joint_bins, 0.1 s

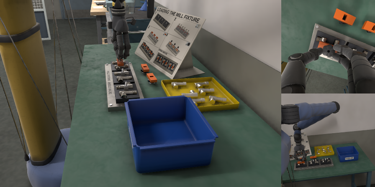R joints 85 40 -125 136 -64 -29 -114, 408 -193 99, -1 0 -100, 43 -90 -1, 28, tips 0 -27 175, 15 25 177, -15 24 177. Torso joints 932. Base. Camera 485 -1256 456, 2 88 -47, 100 -2 0

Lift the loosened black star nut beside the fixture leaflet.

128 128 128 128 128 128 128 23 128 128 128 128 128 128 128 128 128 128 128 128 128
